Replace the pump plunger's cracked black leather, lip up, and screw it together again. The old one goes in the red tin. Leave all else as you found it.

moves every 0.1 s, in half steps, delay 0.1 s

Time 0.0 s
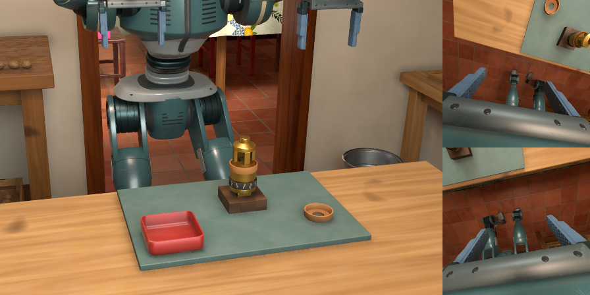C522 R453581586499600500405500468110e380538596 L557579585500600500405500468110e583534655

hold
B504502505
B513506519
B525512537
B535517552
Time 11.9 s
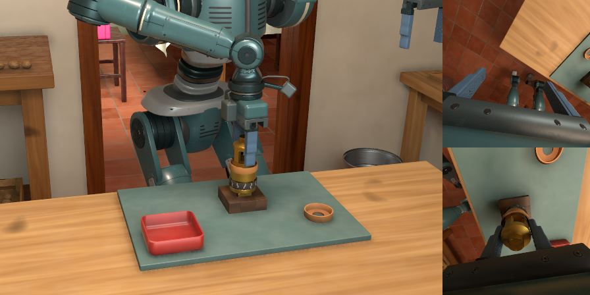C522 R513627541500600500534500406045e441550549 L611579597500600500419500441110e614534671

R501500499499414501500
R501500499499394501500
R500500500499392499500e497504500
R500500500499392499500
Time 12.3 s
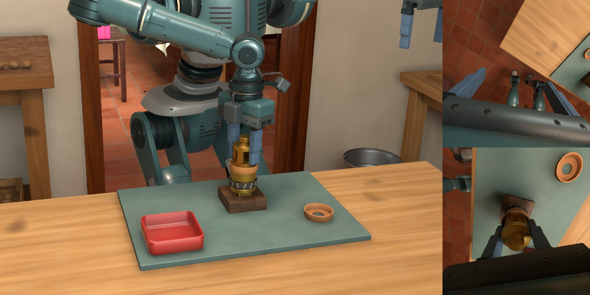C522 R513627541500600500577500436045e441551549 L611579597500600500419500441110e614534671

R500500500497390500500
R500500500497390500500
R500500500500392500500e497502500
R499500499500392500500
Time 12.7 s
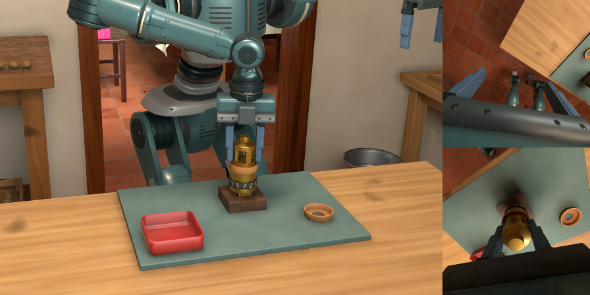C522 R513627541500600500599500512045e441552549 L611579597500600500419500441110e614534671

R500500500497392500500
R500500500497392500500
R499500499500392500500e497504500
R499500499500392500500
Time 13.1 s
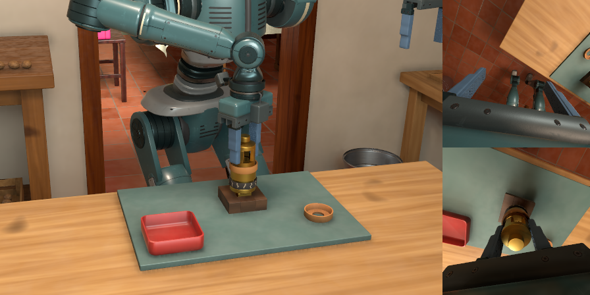C522 R513626541500600500560500580045e441554549 L611579597500600500419500441110e614534671

R499500499497392500500
R499500499497392500500e500500500
R499500499497392500500
R500500497497392500500
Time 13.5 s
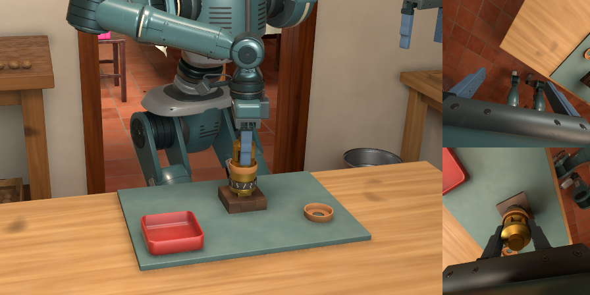C522 R513626541500600501483499599045e440554549 L611579597500600500419499441110e614534671

R500500497497392500500
R500500497497392500500e500500500
R500500497497392500500
R500500497497392500500
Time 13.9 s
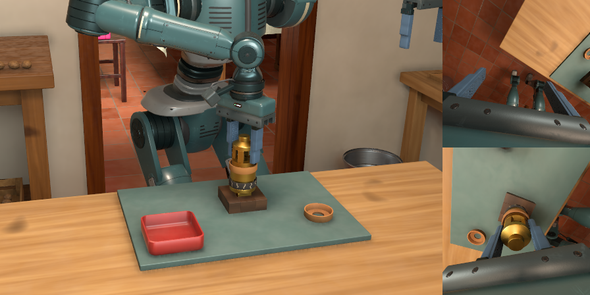C522 R513626541500600501417499556045e440555549 L611579597500600500419500441110e614534671

R500500497497392500500
R500500497497392500500e500500500
R501500499497392500500
R501500499497392500500
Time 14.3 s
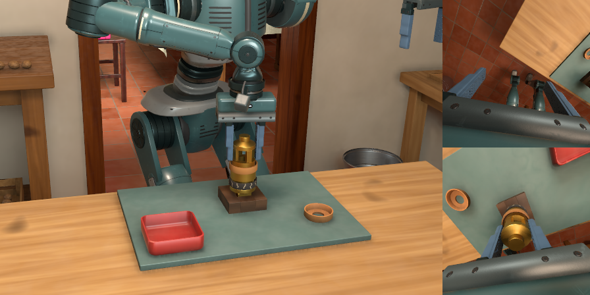C522 R513626541500600500402500479045e440556548 L611579597500600500419500441110e614534671

R500500497500390500500
R500500497500392500500e500502500
R501500499499400499510
R500500500497436500500
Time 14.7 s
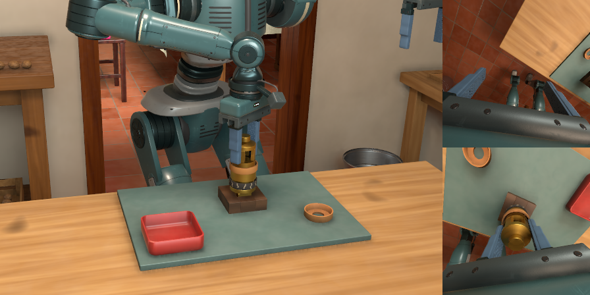C522 R513626541500600501448500415045e440557548 L611579597500600500419500441110e614534671

hold
R500500500500496500500
hold
hold
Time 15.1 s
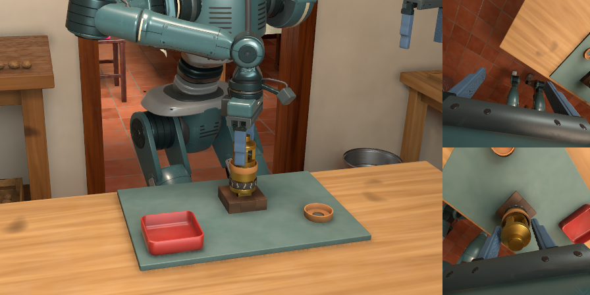C522 R513626541500600500474500403055e440557548 L611579597500600500419500441110e614534671

R500500500500546500500
R500500500500590500500e506492500
R500500500501606499500
R500500500501608499500
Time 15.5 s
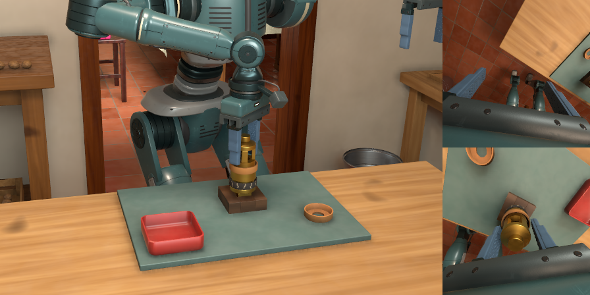C522 R513626541500600500437500423055e440557548 L611579597500600500419500441110e614534671

R500502500501608499500
R501502501500608500500e503492500
R501500501500608500500
R500500500501608499500
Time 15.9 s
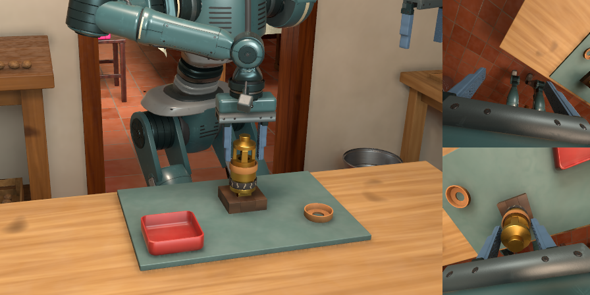C522 R513626541500600500400500492055e440556548 L611578597500600500419500441110e614534671

R500500500501610499500
R500500500501610499500e501492501
R500500500500608500500
R500500500500608500500
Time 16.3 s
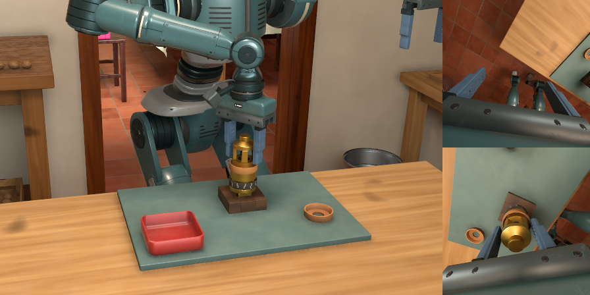C522 R513626541500600500426500568055e440555549 L611579597500600500419500441110e614534671

R500500500501608499500
R500500500501608499500e499492501
R500500500500608500500
R501500501500608500500
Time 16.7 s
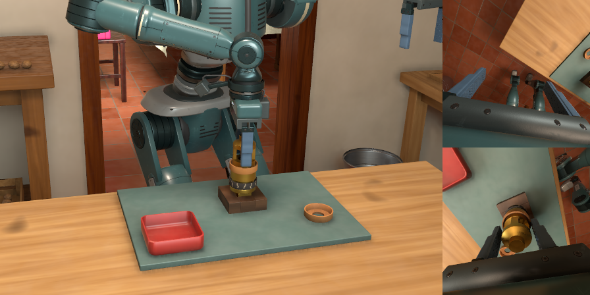C522 R513626541500600500498500600055e440554549 L611578597500600500419500441110e614534671

R499502501500608500500
R499502501501608499500
R500500500501608499500e501490501
R500500500501608499500
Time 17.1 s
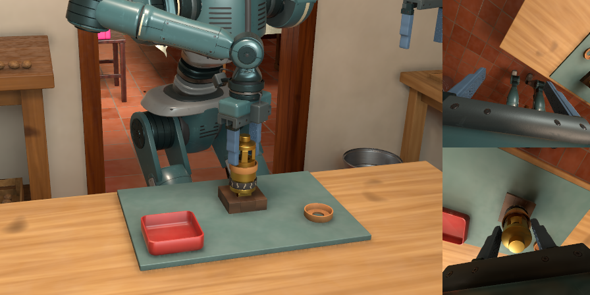C522 R513627541500600500571500570055e440554549 L611579597500600500419500441110e614534671

R500500500500608500500
R500502500500608500500
R500500500500608500500
R500500500501608499500e504490502
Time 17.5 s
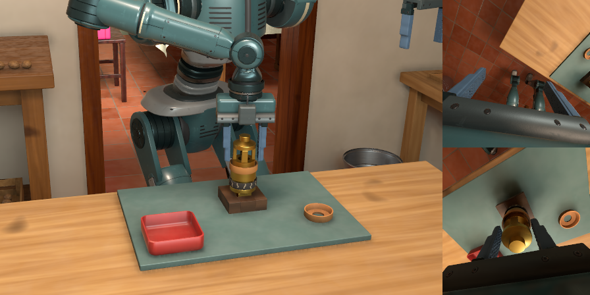C522 R513627541500600500600500497055e441552549 L611579597500600500419500441110e614534671

R500500500501608499500
R500500500500608500500
R500500500500608500500
R500500500501602499479
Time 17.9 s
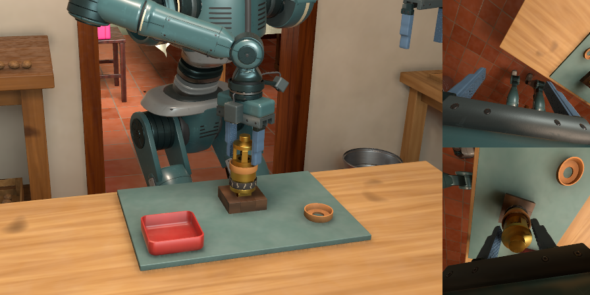C522 R513627541500600499567500425055e441551549 L611579597500600500419500441110e614535671

R500500500501560499500e501492501
R500500500500510500500
R500500500500456500500
R500500500500414500500
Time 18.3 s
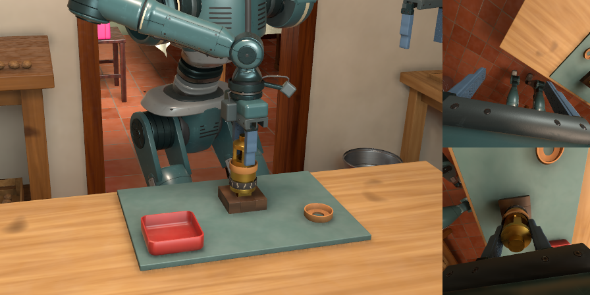C522 R513627541500600500541500409045e441550549 L611579597500600500419500441110e614534671

R499500501499394501500
R499500501499392501500
R499500501499392501500e500500500
R500500500499392501500
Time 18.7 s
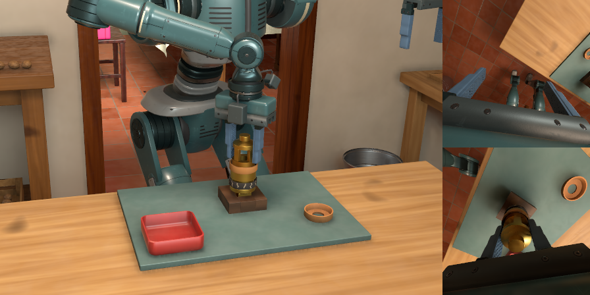C522 R513627541500600500593500463045e441552549 L611579597500600500419500441110e614534671

R500500500499392501500
R500500500499392501500
R499500501499392501500e497502500
R499500501499392501500
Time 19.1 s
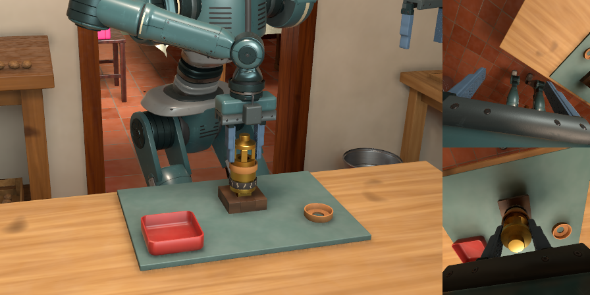C522 R513627541500600500591500542045e441553549 L611579597500600500419500441110e614534671

R500500500497392500500
R499500499500392500500
R499500499500392500500e500500500
R500500500497392500500
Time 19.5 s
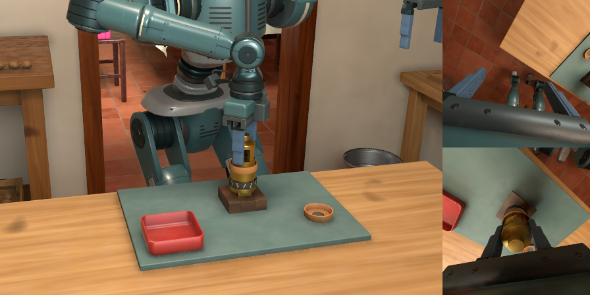C522 R513626541500600501532499595045e440554549 L611579597500600500419500441110e614534671

R500500500497392500500
R500500500500392500500
R500500500500392500500e497502500
R500500500499392499500
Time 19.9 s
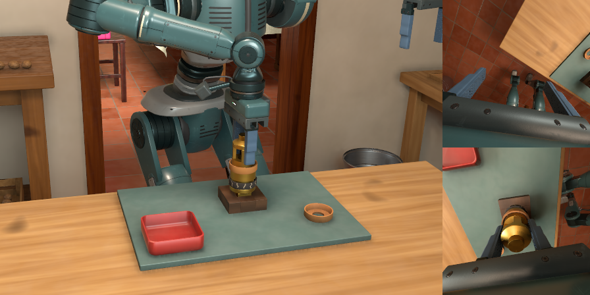C522 R513626541499600501454499589045e440555549 L611579597500600500419500441110e614534671

R500500500499392499500
R500500500499392499500
R500500500499392499500e496500501
R500500500499392499500
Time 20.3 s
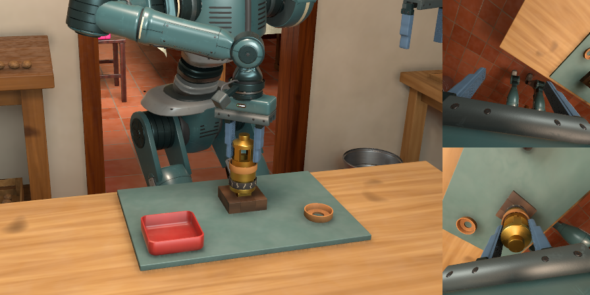C522 R513626541500600500404500528045e440556548 L611579597500600500419500441110e614534671

R500500500500392500500
R500500500500392500500
R500500500500392500500e500500500
R501500501500392500500
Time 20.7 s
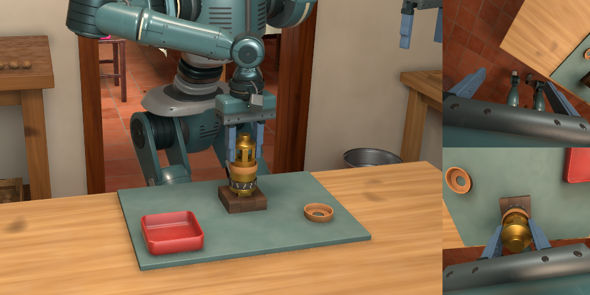C522 R513626541500600500413500450045e440557548 L611579597500600500419500441110e614535671

R501500501500392500500
R500500500500400500510
R500500500500436500500
hold
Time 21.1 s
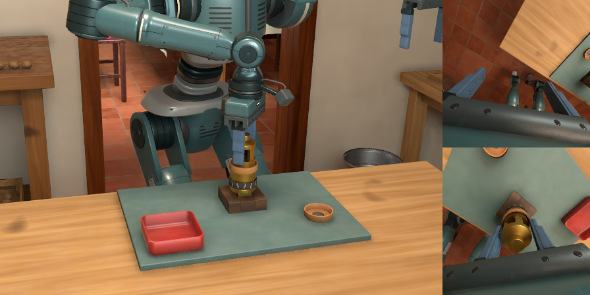C522 R513626541499600500470500405055e440557548 L611579597500600500419500441110e614534671

hold
R500500500
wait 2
R500500500501544499500e499492501
R500500500501590499500
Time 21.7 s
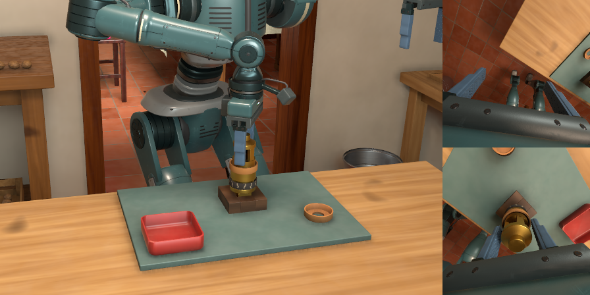C522 R513626541499600500474500403055e440557548 L611579597500600500419500441110e614535671

R500500500500608500500
R500500500500608500500
R500500500501608499500e503494500
R500500500501608499500
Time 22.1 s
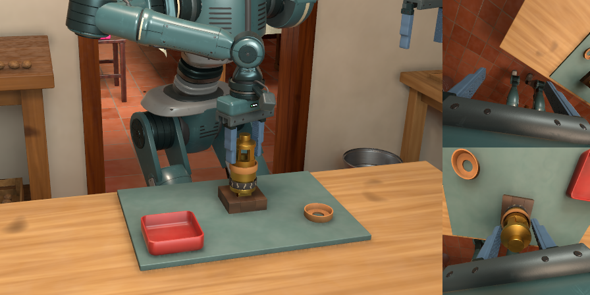C522 R513626541500600500416500445055e440557548 L611579597500600500419500441110e614535671

R500500500500610500500
R500502500500608500500
R500500500500608500500e499492501
R500500500501608499500
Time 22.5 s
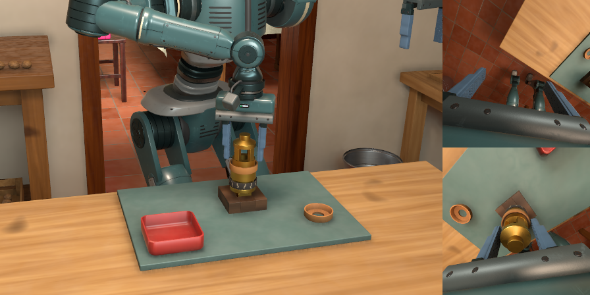C522 R513626541500600500403500523055e440556548 L611579597500600500419500441110e614534671

R501500501501610499500
R500502500500610500500
R500500500500608500500e499492501
R500500500500608500500
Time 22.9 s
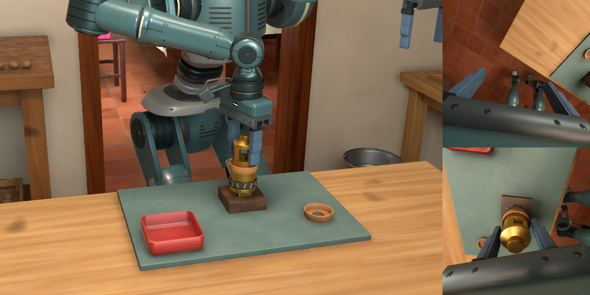C522 R513626541500600500451500587055e440555549 L611579597500600500419500441110e614534671

R500500500500608500500
R500500500501608499500e503496500
R500500500501610499500
R500500500500610500500
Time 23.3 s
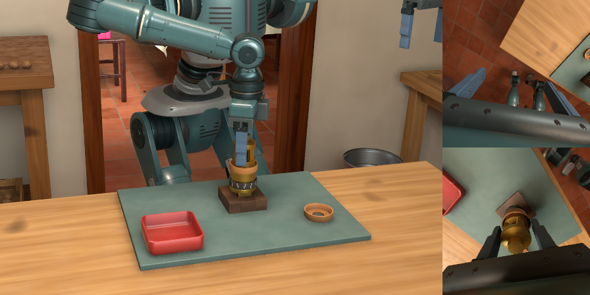C522 R513626541500600500529500596055e440554549 L611578597500600500419500441110e614534671

R500502500500608500500e501492501
R500502500500608500500
R500500500500608500500
R500500500501608499500
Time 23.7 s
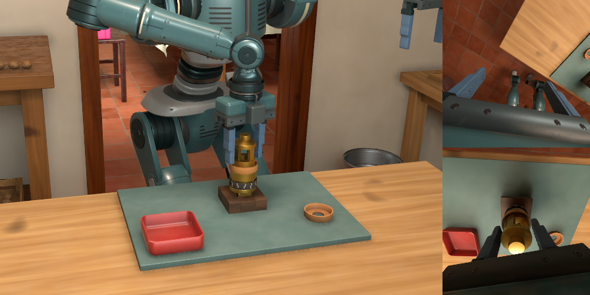C522 R513627541500600500590500545055e441553549 L611579597500600500419500441110e614535671

R500500500501608499500e501490501
R500500500500610500500
R500500500500610500500
R500500500500608500500
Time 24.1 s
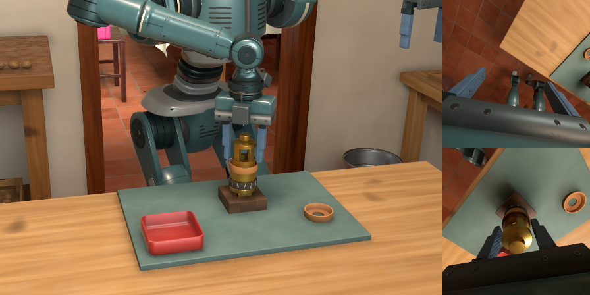C522 R513627541500600500594500465055e441551549 L611578597500600500419500441110e614534671

R500500500501608499500
R500500500501600499479e501490501
R500500500500560500500
R500500500500510500500
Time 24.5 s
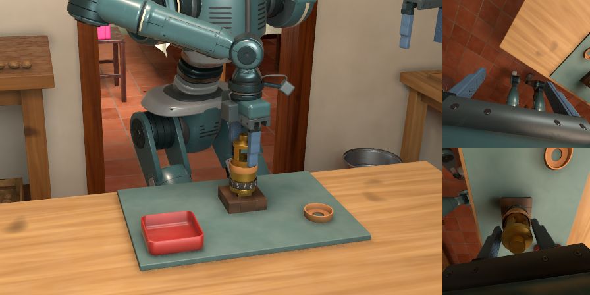C522 R513627541500600500542500409052e441550549 L611579597500600500419500441110e614534671

R500500500500456500500
R500500500500414500500
R500500500499394501500
R499500501499392501500
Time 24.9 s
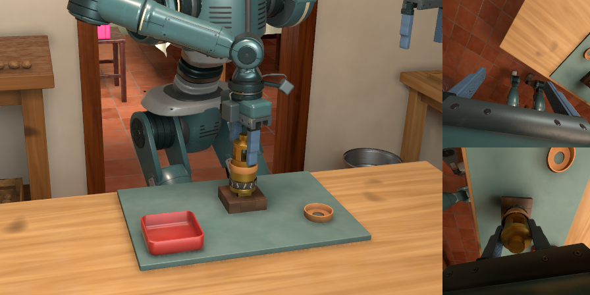C522 R513627541500600500563500422045e441551549 L611579597500600500419500441110e614534671

R499500501499392501500e500502500
R499500501499392501500
R499500501499390501500
R500500500499392501500
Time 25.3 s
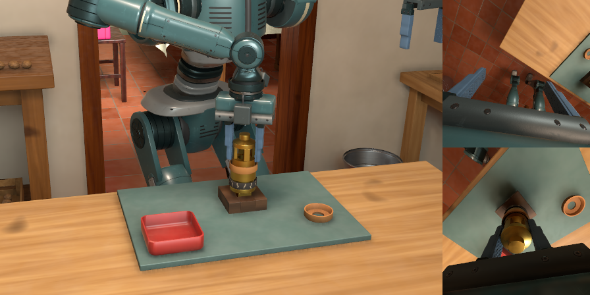C522 R513627541500600500600500492045e441552549 L611579597500600500419500441110e614534671

R500500500499392501500e500500500
R499500501500392500500
R499500501500390500500
R499500501499390501500
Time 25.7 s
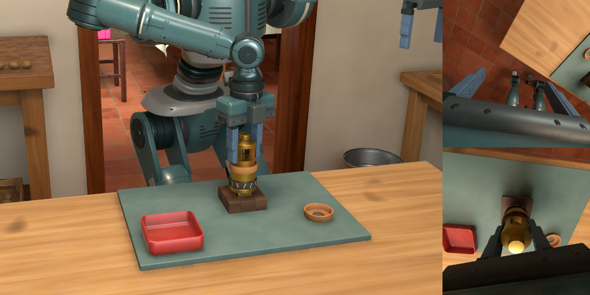C522 R513626541500600500575500566045e441553549 L611579597500600500419500441110e614534671

R500500500499392501500e500498500
R500500500500392500500
R500500500500392500500
R500500500499392499500
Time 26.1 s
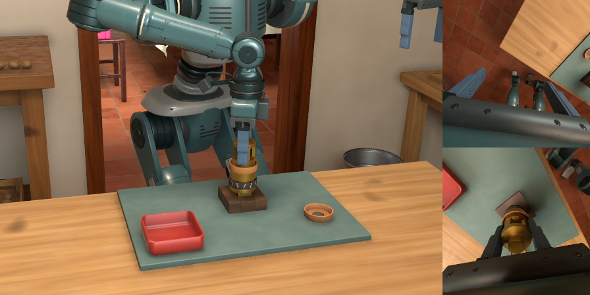C522 R513626541500600500503500600045e441554549 L611579597500600500419499441110e614534671

R500500500499392499500e500502500
R500500500500392500500
R499500499499390501500
R499500499499392499500
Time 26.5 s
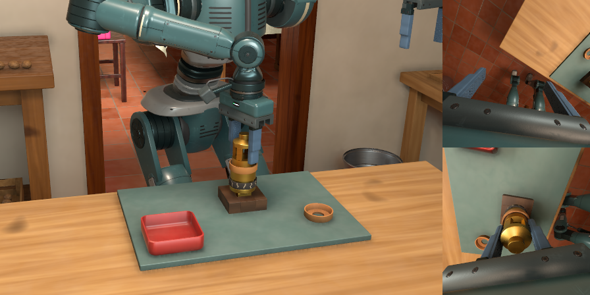C522 R513626542500600501430499571045e440555549 L611579597500600500419500441110e614534671

R500500500499392499500e496498501
R500500500497392500500
R500500500497392500500
R500500500500390500500
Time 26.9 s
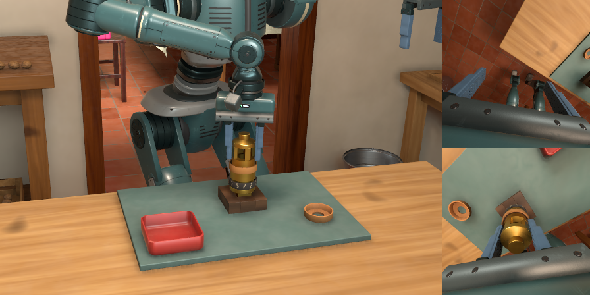C522 R513626542500600500400500498045e440555549 L611579597500600500419500441110e614535671

R500500500500390500500
R500500500499392499500e500500500
R500500500499392499500
R500500500499398499510
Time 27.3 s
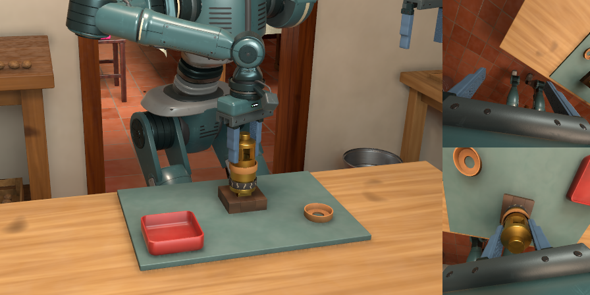C522 R513626541500600500433500426045e440556548 L611578597500600500419500441110e614534671

R500500500500436500500
hold
hold
hold
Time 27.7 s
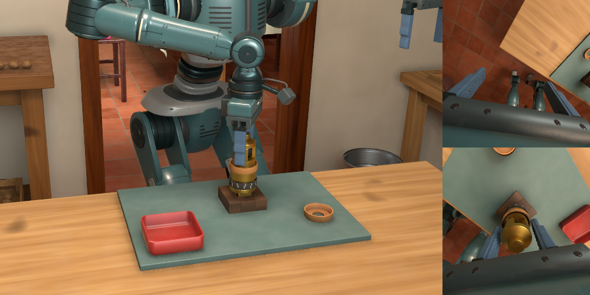C522 R513626541500600500475500403055e440557548 L611579597500600500419500441110e614534671

hold
R500500500500546500500
R500500500500590500500e503496500
R500500500500606500500
R500500500500608500500
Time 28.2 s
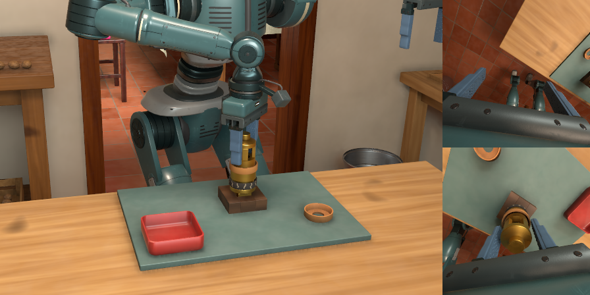C522 R513626541500600500445500416055e440557548 L611579597500600500419500441110e614534671

R500500500501608499500e499492501
R500500500501608499500
R501500501500608500500
R501502501500610500500
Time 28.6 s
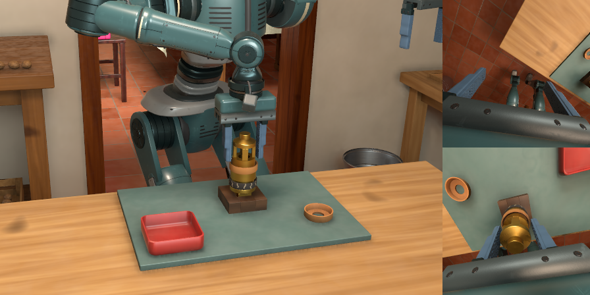C522 R513626541500600500402500482055e440556549 L611579597500600500419500441110e614534671

R500502500500608500500e503494500
R500500500501608499500
R500498500500608497500
R499502499500610500500
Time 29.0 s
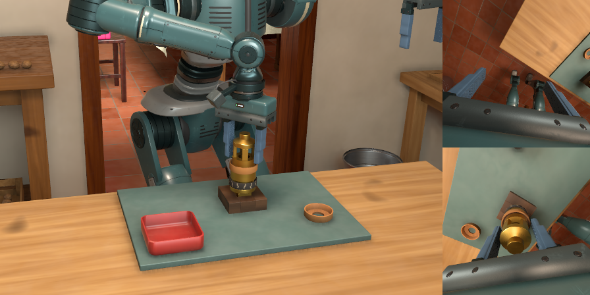C522 R513626542500600500419500559055e440555549 L611578597500600500419500441110e614534671

R500502500500610500500e501490501
R500500500500608500500
R500498500501608499500
R500500500501608499500
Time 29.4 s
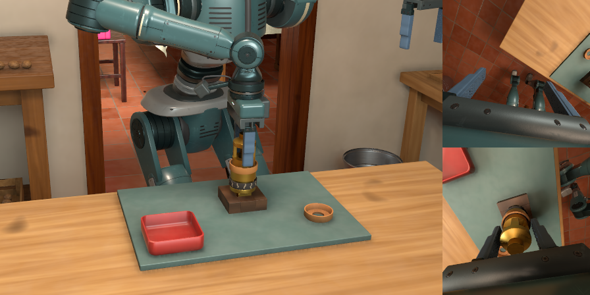C522 R513626541500600500488500599055e440554549 L611579597500600500419500441110e614535671

R500502500500608500500
R501502501500608500500e506492500
R500500500501608499500
R500500500501610499500
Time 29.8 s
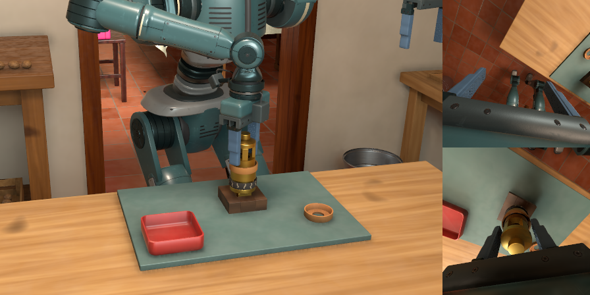C522 R513627541500600500563500577055e440553549 L611579597500600500419500441110e614534671

R500500500500610500500
R500500500500608500500e504488502
R500500500501608499500
R500500500501608499500
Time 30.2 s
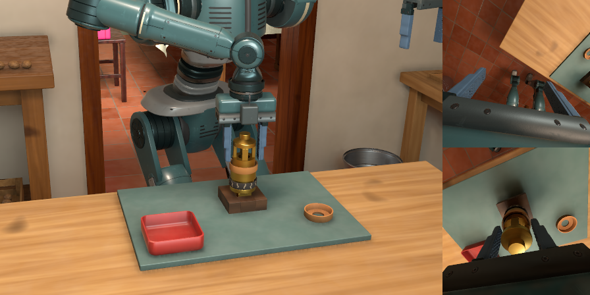C522 R513627541500600500600500507055e441552549 L611579597500600500419500441110e614534671

R499502499500610500500
R499500499500608500500
R500500500501608499500e504490502
R500500500501602499500
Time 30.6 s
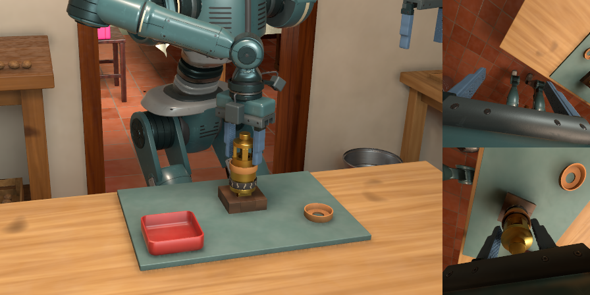C522 R513627541500600499573500432055e441551549 L611579597500600500419500441110e614534671

R500500500500564500500
hold
hold
R501500501500500500479
